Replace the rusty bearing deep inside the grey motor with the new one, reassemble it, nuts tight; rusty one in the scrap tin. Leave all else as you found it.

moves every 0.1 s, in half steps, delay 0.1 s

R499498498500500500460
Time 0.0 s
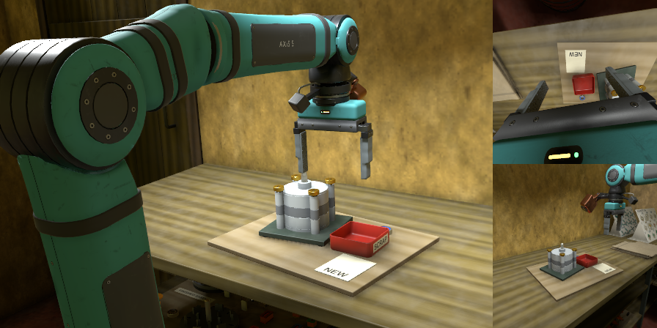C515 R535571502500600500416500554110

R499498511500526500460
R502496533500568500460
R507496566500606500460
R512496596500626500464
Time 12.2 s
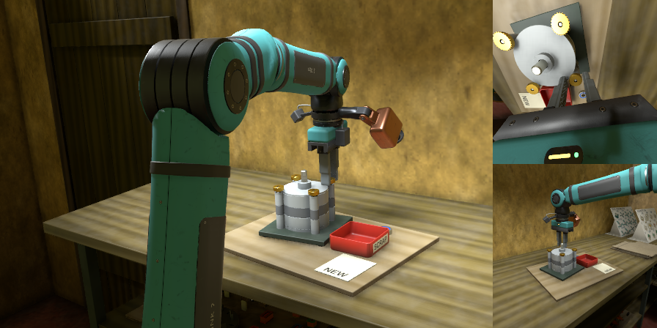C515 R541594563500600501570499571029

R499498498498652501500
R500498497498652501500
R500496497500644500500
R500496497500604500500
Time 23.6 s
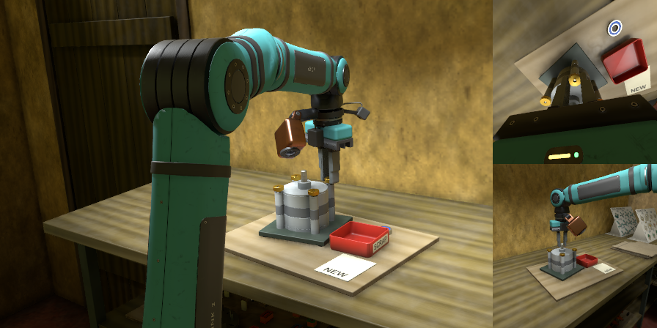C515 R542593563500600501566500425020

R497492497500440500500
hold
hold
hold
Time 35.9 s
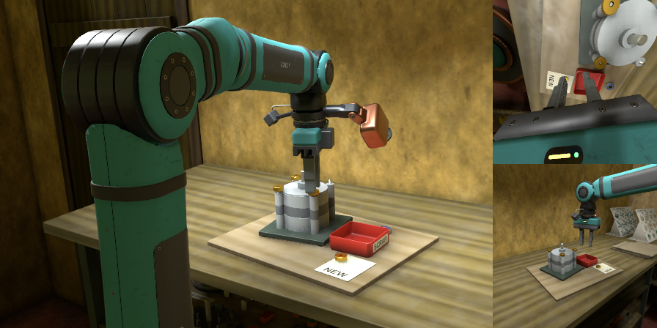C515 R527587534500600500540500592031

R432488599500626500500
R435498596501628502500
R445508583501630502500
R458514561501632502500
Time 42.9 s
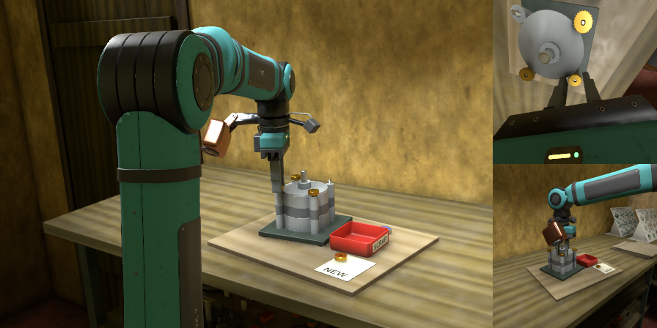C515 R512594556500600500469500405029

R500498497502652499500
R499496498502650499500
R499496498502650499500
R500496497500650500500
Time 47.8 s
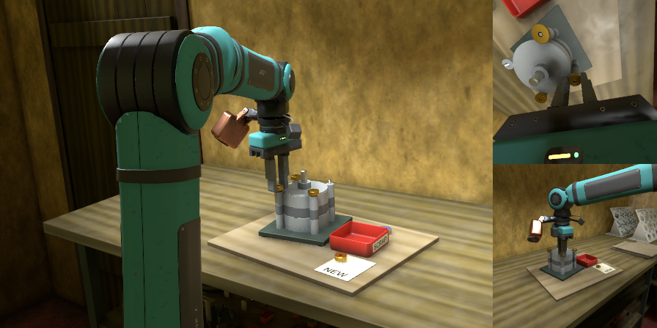C515 R512594557500600500436500423022

R500492497500348500500
R500492497500348500500
R500492497500348500500
R500492497500350500500
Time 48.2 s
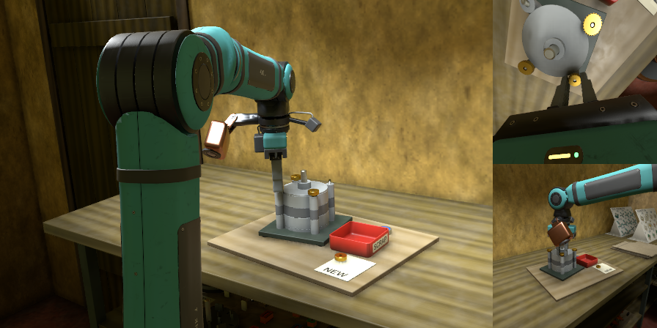C515 R512594556500600500515500401022

R499492498500350500500
R499492498500356500500
R499492498500394500500
hold
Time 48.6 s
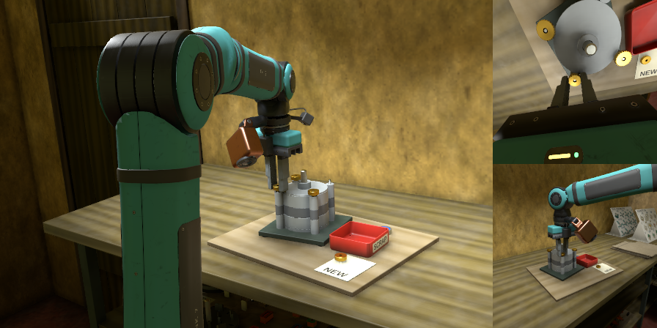C515 R512594556500600500582500443022

hold
hold
hold
hold
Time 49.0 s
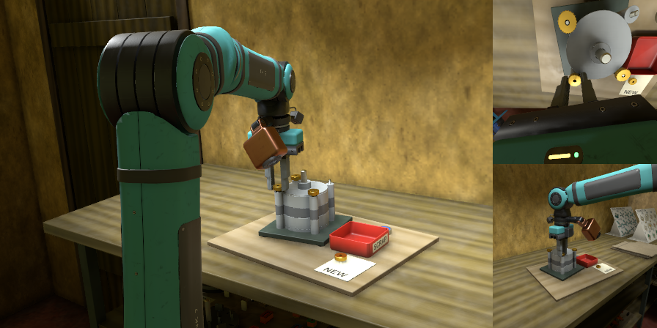C515 R512594556500600500591500458022

R499494498500516500510
R499496498500536500508
R500498497500574500500
R502502499500608500500
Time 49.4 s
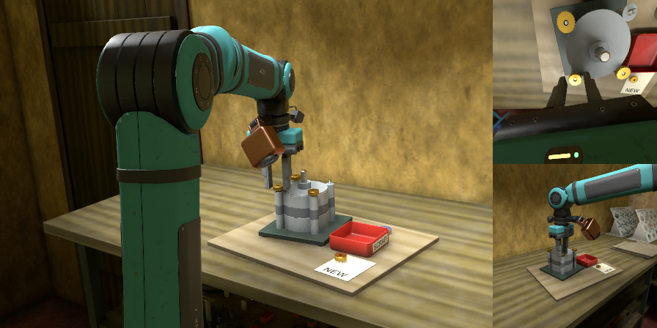C515 R512593556500600500586500448030

R502500499500634500500
R500498497500646500500
R500498497500650500500
R500498497500652500500
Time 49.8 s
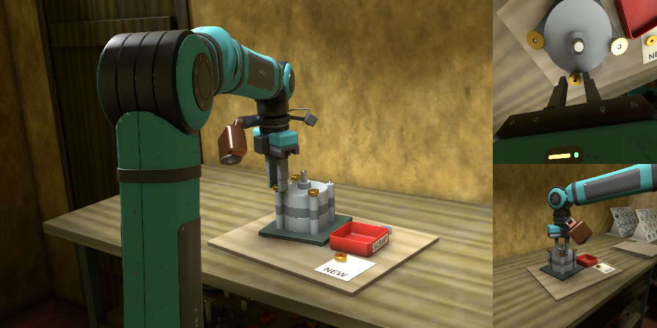C515 R512594557500600500531500405030

R500498497501652502500
R500498497503652500500
R500498497502652499500
R500498497502652499500
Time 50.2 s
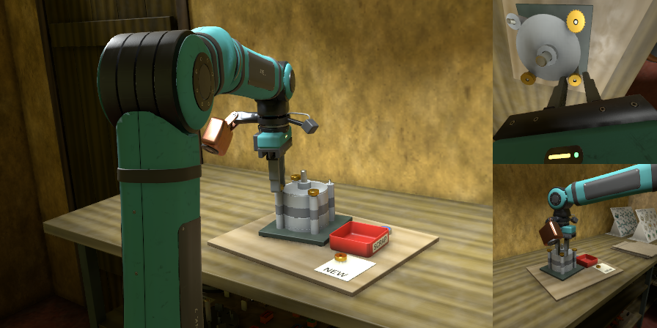C515 R512594556500600500450500414030

R499498498500650500500
R500498497501650502500
R500496497500652500500
R500496497502652499500
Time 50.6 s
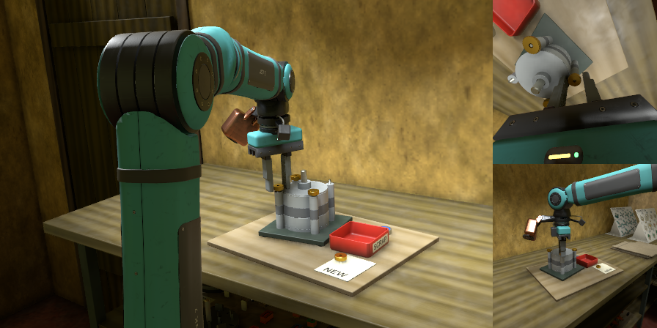C515 R512594556500600500402500479030

R499496498502652499500
R499498498502650499500
R500498497500650500500
R500498497500652500500
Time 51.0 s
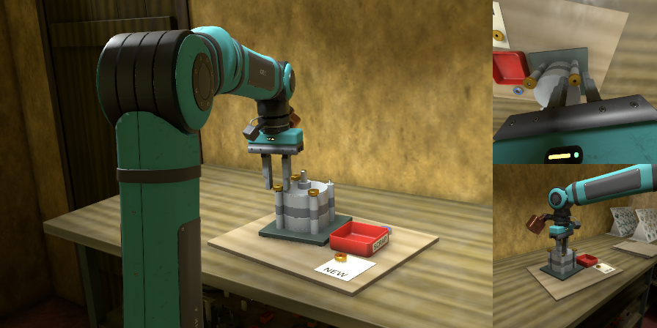C515 R512594556500600500413500550030

R500498497500652500500
R499498498500652500500
R499498498500652500500
R502498499500652500500
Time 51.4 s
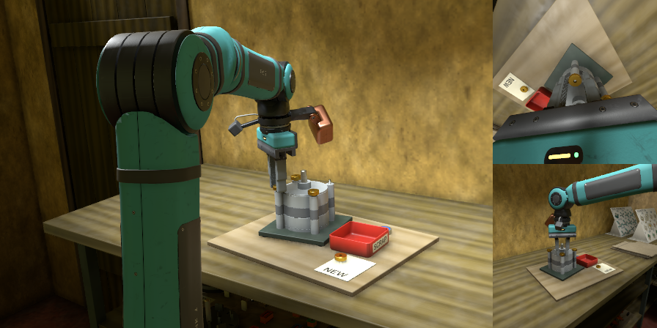C515 R512594556500600500479499598030

R502496499499650498500
R500496497499650498500
R499498498498650501500
R499498498500652500500
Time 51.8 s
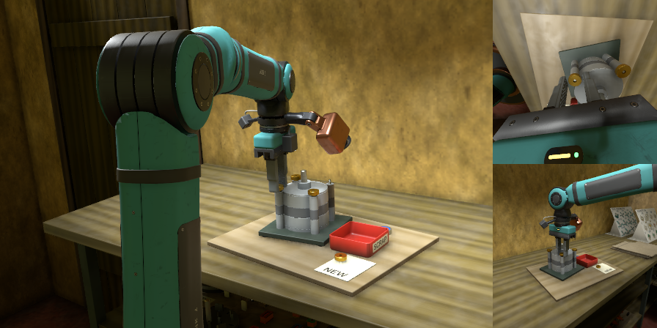C515 R512594556500600500567499574030

R500498497500652500500
R500498497500644500500
R500498497498604501500
R502498499500560503500
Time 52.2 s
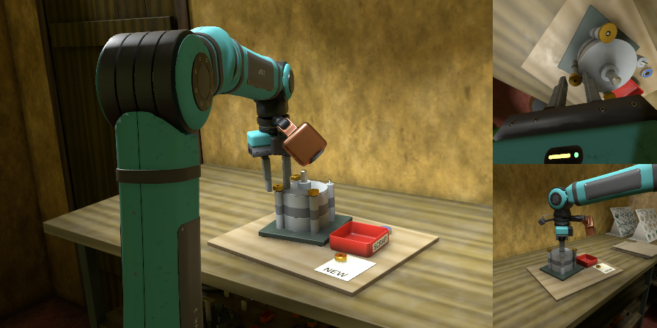C515 R512594556501600500600499502030

hold
hold
hold
hold
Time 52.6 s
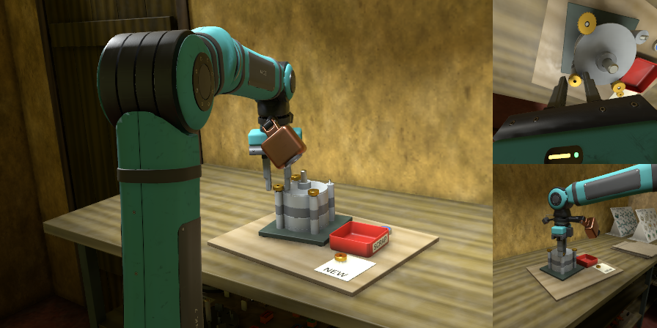C515 R512594557500600500599500485030

R500496497500484500470
R500496497500464500500
R500496497502426499500
R499496498502392499500
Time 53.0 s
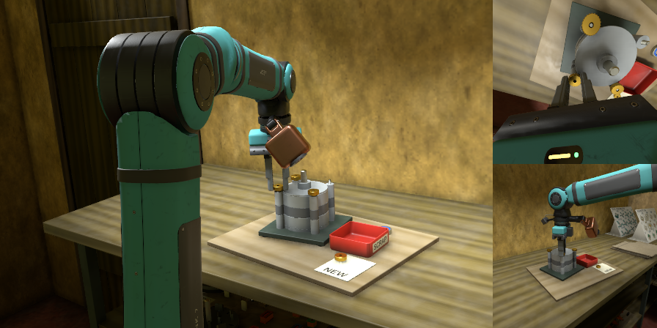C515 R512594556499600500600501496021

R499496498502366499500
R499496498502354499500
R500496497502350499500
R500496497502348499500
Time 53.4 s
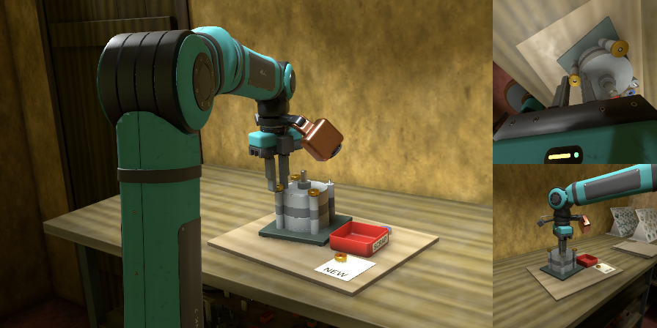C515 R512594556500600500571500570020

R500496497502348499500
R500494497502348499500
R499494498502348499500
R499494498502350499500
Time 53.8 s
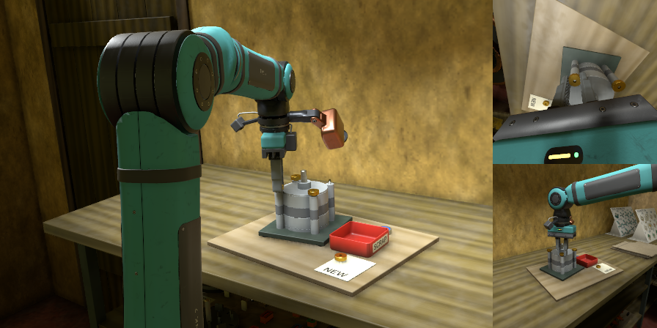C515 R512594556500600500495500600020

R499494498500350500500
R499494498501348502500
R499494498501348502500
R500494497501348502500
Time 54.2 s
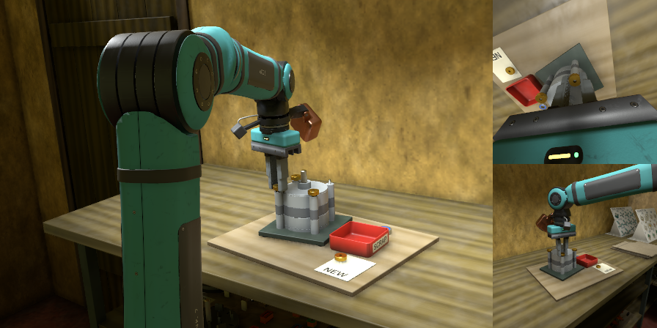C515 R512594556500600500423500564020

R499494498501348502500
R499494498500348500500
R499494498500348500500
R499494498500350500500
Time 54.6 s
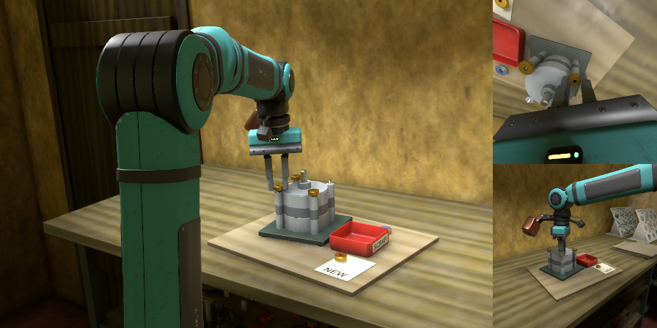C515 R512594556501600500400501495020

R499492498498350501500
R499492498498350501500
R499492498500348500500
R499492498500348500500
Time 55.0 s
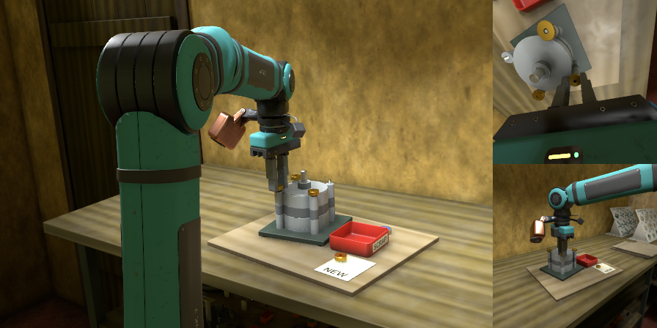C515 R512594556500600500444500417020

R499492498500348500500
R499492498500348500500
R499492498500348500500
R499492498500348500500
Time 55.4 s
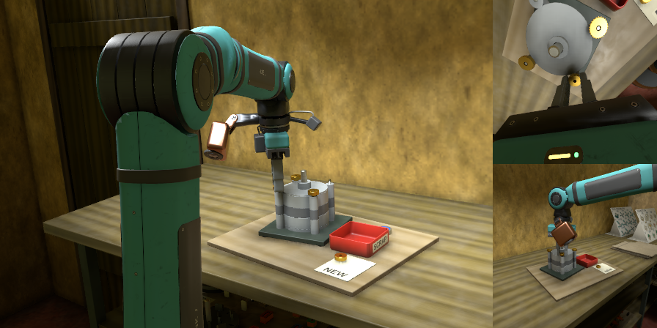C515 R512594556500600501515501401020

R499492498500348500500
R499490498500356500500
R499490498500396500500
R499490498500440500500
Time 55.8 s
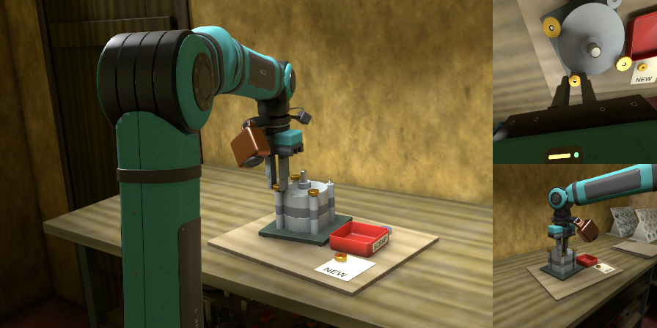C515 R512594556500600500586500448020

hold
hold
hold
hold
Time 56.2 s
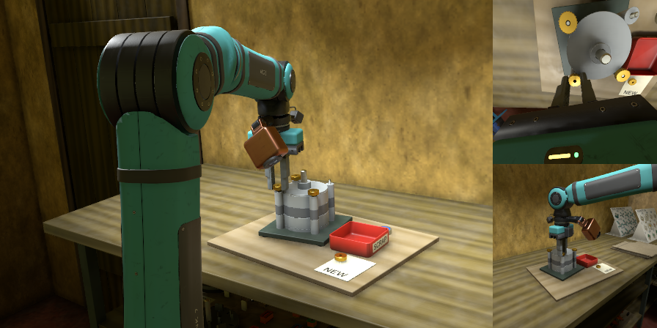C515 R512594556500600500591500458020

R499494498500516500510
R499496498500538500509
R500500497500576500500
R500502497500610500500
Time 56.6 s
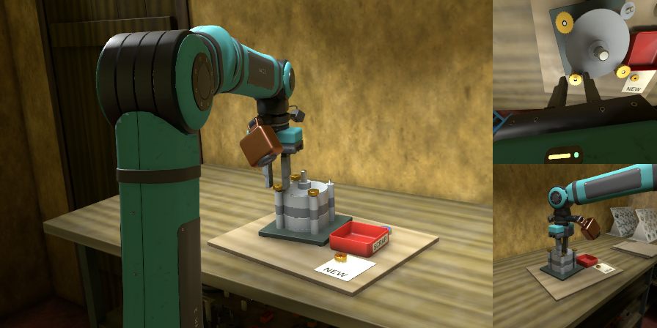C515 R512593557500600500586500448029

R500500497500634500500
R500498497500646500500
R500498497500650500500
R500498497500652500500
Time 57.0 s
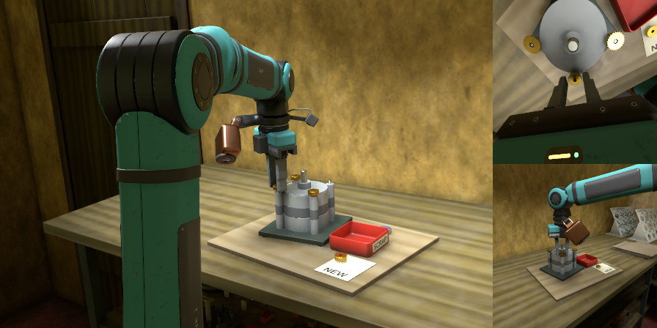C515 R512593556500600500531500405029

R500498497501652502500
R500498497501652502500
R500498497501650502500
R500496497500650500500
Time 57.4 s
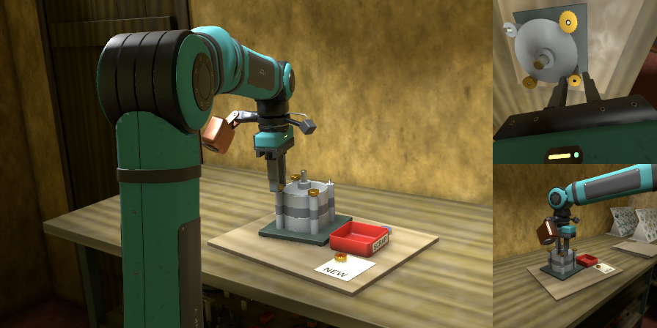C515 R512594556500600500450500414029

R500496497502650499500
R500496497502652499500
R499498498502652499500
R499498498500652500500
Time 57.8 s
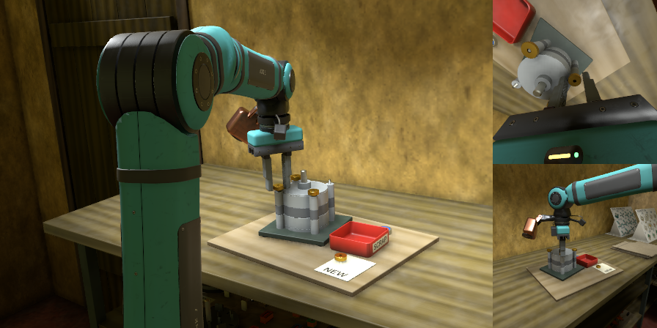C515 R512593556500600500401500490029

R500498500500652500500
R500498497500652500500
R500498497502652499500
R500498497502650499500
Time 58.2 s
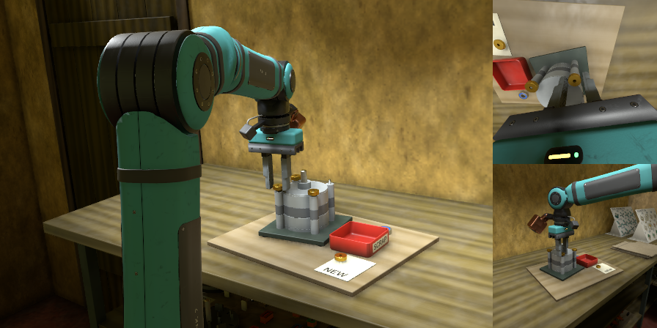C515 R512594556500600500426500567029

R500498497500650500500
R500498497500650500500
R500498497500652500500
R499496498499652498500
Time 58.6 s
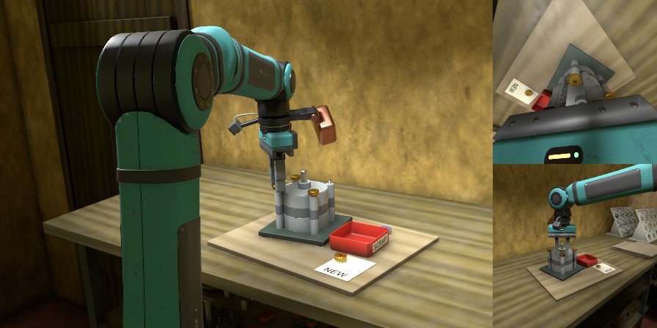C515 R512594556500600501489499599029

R499496498500652500500
R500496500498652501500
R502498499498652501500
R502498499498650501500
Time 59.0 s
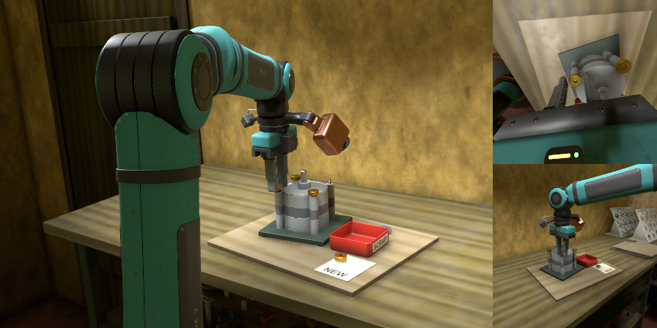C515 R512593556500600501574500567029

R500498497500650500500
R500498497500644500500
R500498497500606500500
hold
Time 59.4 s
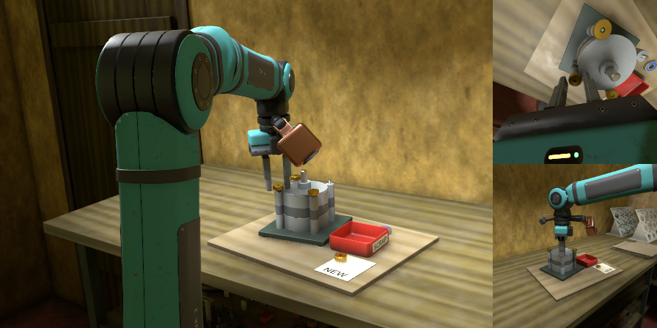C515 R512594556500600500600500495029

hold
hold
hold
hold
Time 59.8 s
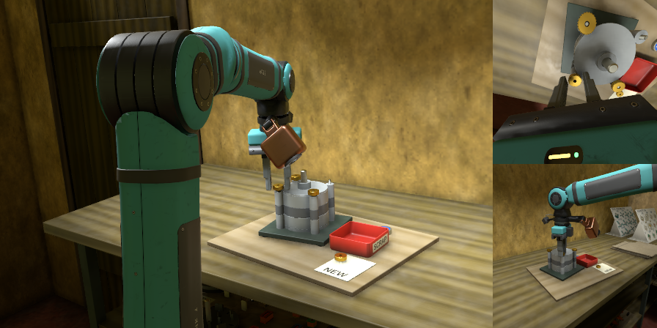C515 R512594556500600500599500485029

R499496498500492500471
R499496498500478500500
R499496498500440500500
R499496498500400500500
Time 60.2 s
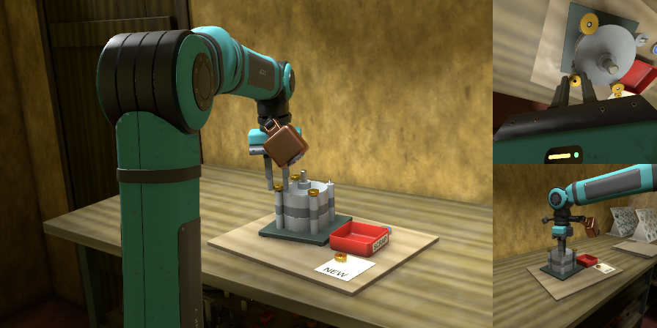C515 R512594556500600500600500496022

R500496497500370500500
R500494497500356500500
R500494497500350500500
R500494497500350500500
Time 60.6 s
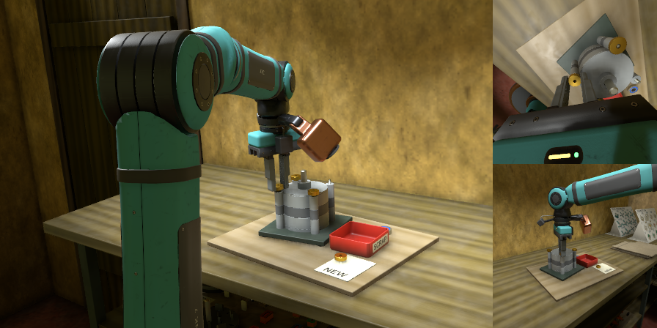C515 R512594556500600500582500557022

R499494498500348500500
R499494498500348500500
R499492498500348500500
R499492498500348500500
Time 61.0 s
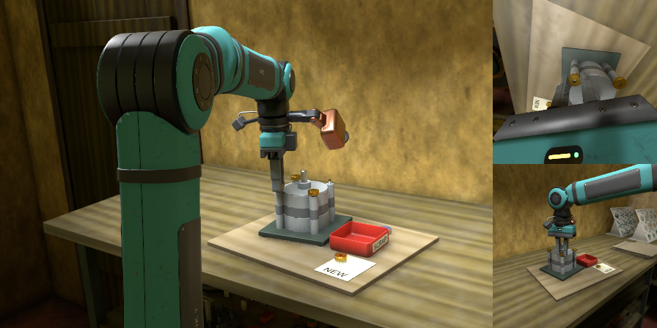C515 R512594556500600500513500599022

R499492498500348500500
R500492497500348500500
R500492497500350500500
R500490497501358502500
